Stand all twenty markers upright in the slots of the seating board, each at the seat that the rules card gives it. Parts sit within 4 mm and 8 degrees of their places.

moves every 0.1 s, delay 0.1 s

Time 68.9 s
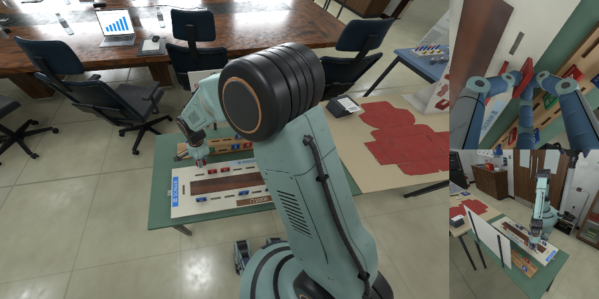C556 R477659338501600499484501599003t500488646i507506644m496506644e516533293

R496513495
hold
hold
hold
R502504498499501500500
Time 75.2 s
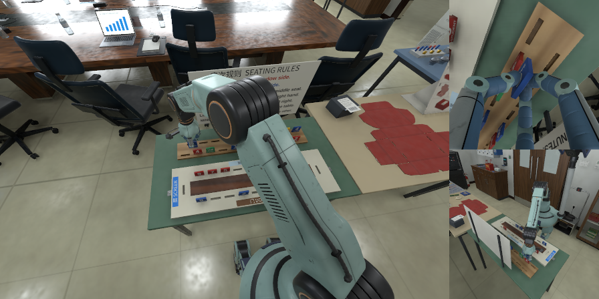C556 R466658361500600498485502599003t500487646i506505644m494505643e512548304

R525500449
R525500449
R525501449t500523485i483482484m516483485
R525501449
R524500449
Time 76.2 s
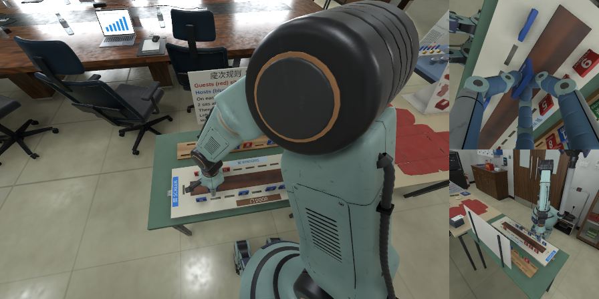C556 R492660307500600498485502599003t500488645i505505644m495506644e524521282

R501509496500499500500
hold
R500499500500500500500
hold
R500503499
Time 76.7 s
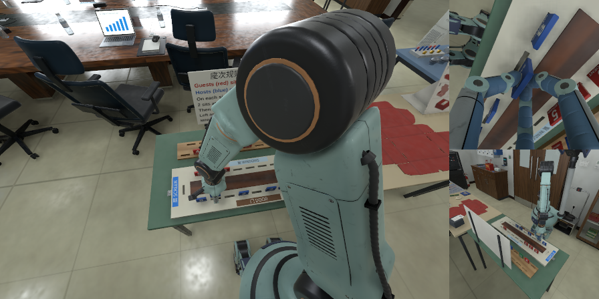C556 R494664304500600498484502599003t500488645i505505644m495506644e522522283

R501508497501500500500
R501511496502500500500
R501512498
R500511500
R500509500500500501500
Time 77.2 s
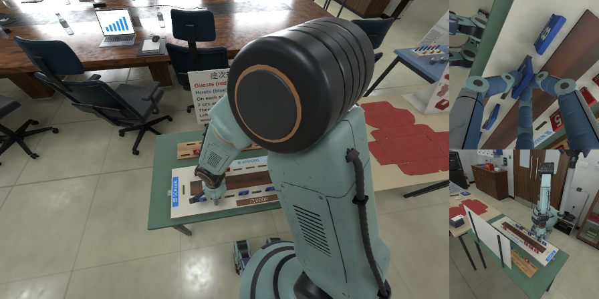C556 R494669303500600500484500599003t500488645i505505644m495506644e520525285

R500508500
R500508500
R500507500
hold
hold
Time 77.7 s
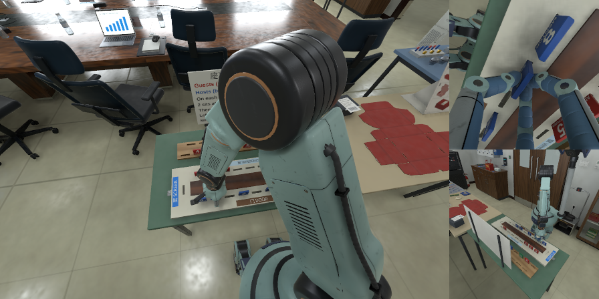C556 R494673303499600500484500599003t500488645i505506644m495506643e518528287

Rt500516491i483488487m517488487
R500501501t500506497i494496496m506496496
Rt500499500i501500500m499500500
Rt500497500i502502500m497502500
Rt500496500i504502500m496502500
Rt500492500i509504501m492503501
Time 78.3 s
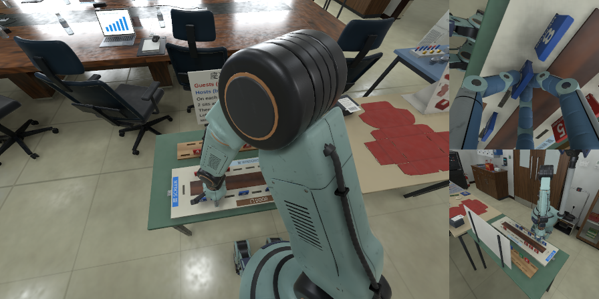C556 R494673303499600500484500599006t500486646i507507644m493507644e518528288

Rt500493501i510503502m491503502
R500492501t500497501m492503502
R500479501i505501502
R496474509m497501501
R490478524
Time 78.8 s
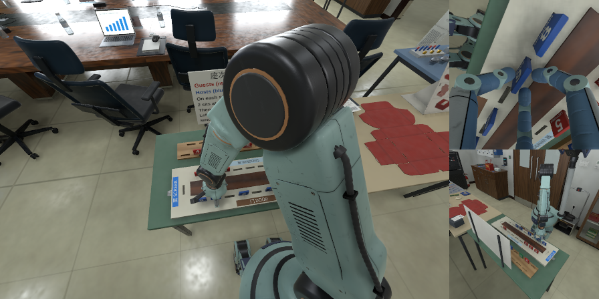C556 R494669304499600500484500599025t500478647i517510646m483511646e520525285

R483487539
R480496548499500499500
R479501551
R478502552
R478502552500500500500
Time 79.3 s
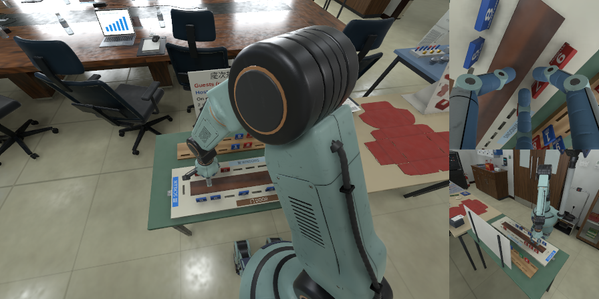C556 R486663322500600499484501599027t500479647i519511647m482511646e520528290

R478502553
R478502552
R478502551
R481501545
R485501536500500500500t500499500
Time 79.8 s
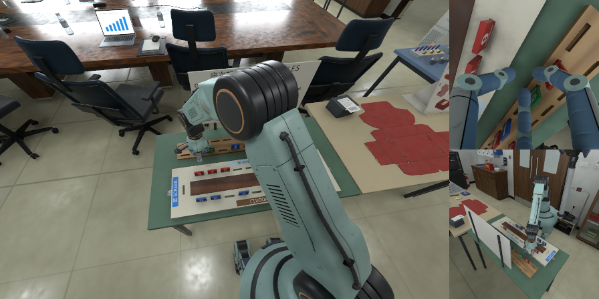C556 R474664350500600498484502599027t500479647i519511647m482511646e514544302

R491501522
R496501509
hold
hold
R500506500
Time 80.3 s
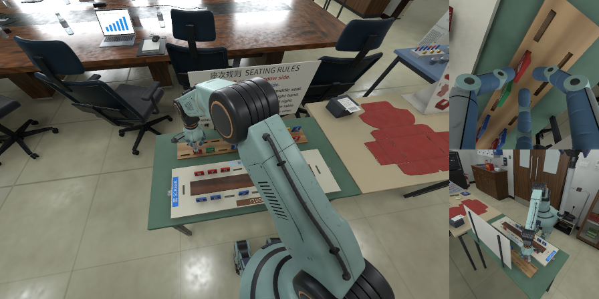C556 R469665363501600497484503599027t500478647i519511647m482511646e512553307

R500512500t500505500i495497500m503498501
R500515500
R500515500t500505500i495497500m504497500
R501513500t500505500i495497500m505497500
R501511500t500505500i495497500m505497500
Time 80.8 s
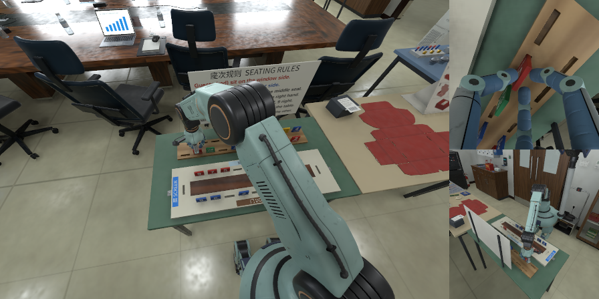C556 R469670363500600498484502599019t500483647i514508647m484509647e511556308

Rt500505500i495497500m505497500
R500502500t500501500i498498499m502499499
Rt500510495i488492492m512493493
Rt500518489i479487484m520487485
Rt500520488i478486483m520486485
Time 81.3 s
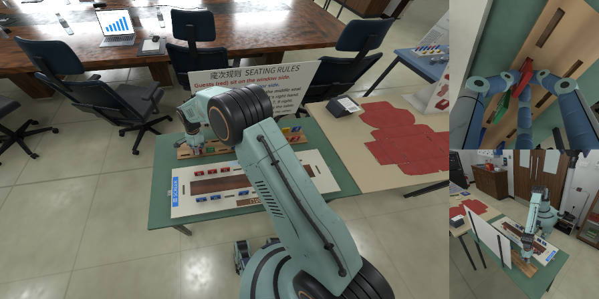C556 R469673363500600498484502599008t500486647i509506647m491507646e510558309

Rt500520488i482485485
R500497501t500522486i480484483m518485485
R500486501i480483483
R501474500t500522487
R508468498m518484485
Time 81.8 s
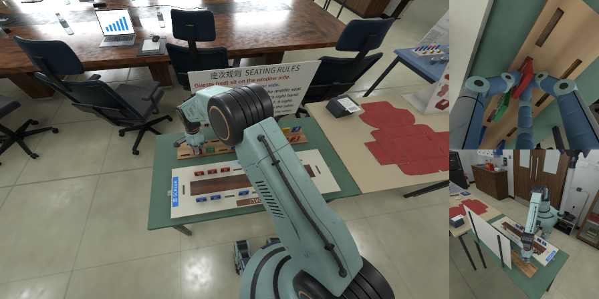C556 R469672363500600498484502599003t500487646i505505645m494505644e511556308

R518469496
R533479495i481482483
R545489493
R551496492i482482484m517484486
R552499491
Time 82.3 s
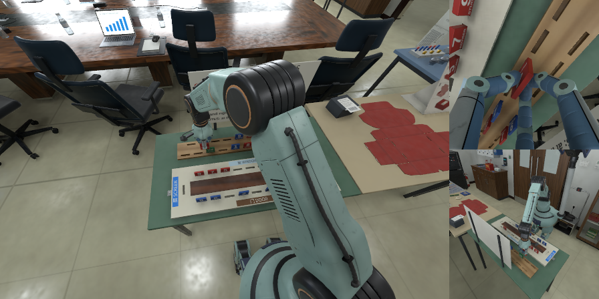C556 R480659361500600498484502599003t500487646i505505645m494505644e520542304

R552501491i483482484m516484486
R552500492m515484487
R551500492t500522487i484482485
R552500491m514485488
R552500491i485482486
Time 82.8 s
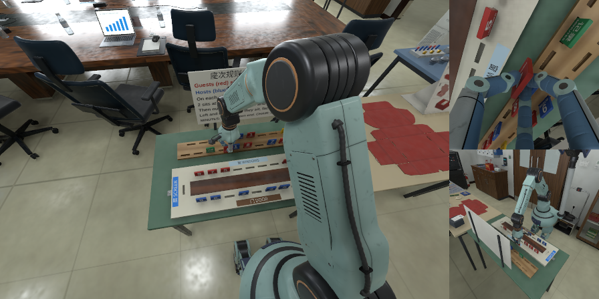C556 R511658356500600498484502599003t500487646i505505645m494505644e534533301

R552500492500500499500
R552500492t500520489i480486484m519487485
R552500491
R552500491
R552500492
